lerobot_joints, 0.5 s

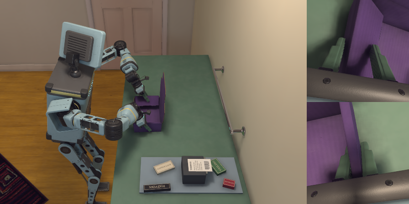R joints 112 32 -112 115 56 -71 89, 500 -126 29, 54 -2 -84, 4 -100 5, 12. L joints 115 44 -107 123 60 -63 94, 484 142 72, 54 -17 -83, 4 -97 23, 42. Torso joints 496. Base. Camera 543 -1541 1435, -1 77 -64, 100 0 -1
{"right_j1.pos": 112.5, "right_j2.pos": 32.1, "right_j3.pos": -111.5, "right_j4.pos": 115.2, "right_j5.pos": 56.4, "right_j6.pos": -71.3, "right_j7.pos": 89.2, "right_grip.pos": 11, "left_j1.pos": 115.0, "left_j2.pos": 44.3, "left_j3.pos": -107.3, "left_j4.pos": 122.7, "left_j5.pos": 59.9, "left_j6.pos": -63.0, "left_j7.pos": 94.2, "left_grip.pos": 39, "t1.pos": 495.7, "forward.pos": 0.0, "left.pos": 0.0, "turn_left.pos": 0.0}

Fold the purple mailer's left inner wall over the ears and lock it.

{"right_j1.pos": 111.6, "right_j2.pos": 31.4, "right_j3.pos": -112.7, "right_j4.pos": 115.2, "right_j5.pos": 53.4, "right_j6.pos": -71.6, "right_j7.pos": 90.6, "right_grip.pos": 8, "left_j1.pos": 114.4, "left_j2.pos": 36.6, "left_j3.pos": -111.0, "left_j4.pos": 118.3, "left_j5.pos": 58.7, "left_j6.pos": -71.5, "left_j7.pos": 92.0, "left_grip.pos": 38, "t1.pos": 494.7, "forward.pos": 0.0, "left.pos": -0.1, "turn_left.pos": 0.0}
